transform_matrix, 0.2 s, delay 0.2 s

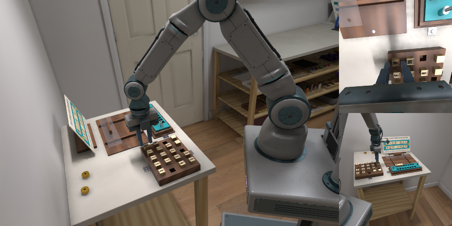R 535 30 67, 0 0 -100, -80 -60 0, 26. Base. Camera 243 714 615, 23 -83 -51, -97 -22 -8
matrix: 0.597 -0.802 -0.002 0.535 -0.802 -0.597 0.001 0.030 -0.002 0.001 -1.000 0.067; gripper: 0.026
base: 0.000 0.000 0.000

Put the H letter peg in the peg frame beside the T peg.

matrix: 0.597 -0.802 -0.002 0.534 -0.802 -0.597 0.002 0.030 -0.003 0.001 -1.000 0.046
